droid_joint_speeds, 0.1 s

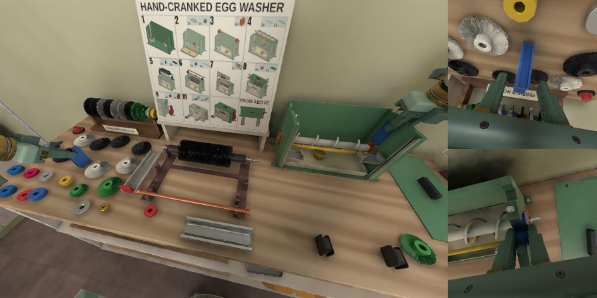R joints 90 43 -44 58 101 -122 -134, 673 -441 169, 28 1 -96, 1 -100 0, 18. L joints 84 107 -87 94 128 -44 -23, 443 620 80, 64 -9 -77, 14 99 0, 45. Torso joints 219. Base. Head 11 45. Camera 199 15 455, 69 13 -71, 19 -98 0

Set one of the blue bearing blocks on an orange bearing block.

[-0.06, 0.00, 0.00, 0.02, -0.05, 0.08, -0.04, 1.00, 0.00, 0.00, -0.01, 0.00, 0.01, 0.00, -0.01, 0.59, 0.000, 0.000, 0.000, 0.00, 0.00, 0.00]
